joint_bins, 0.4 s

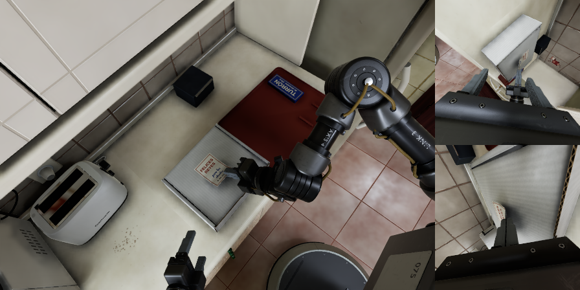R joints 115 8 -115 118 -69 -39 108, 591 -57 125, 78 13 -61, -62 3 -78, 0. L joints 102 59 -90 123 -42 6 27, 523 171 181, 35 -72 -60, 54 -37 75, 80. Torso joints 697. Base. Camera 399 145 908, 32 -29 -90, -79 -61 -8

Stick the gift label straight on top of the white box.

124 128 127 128 128 124 128 37 128 128 128 128 128 128 128 186 128 128 128 128
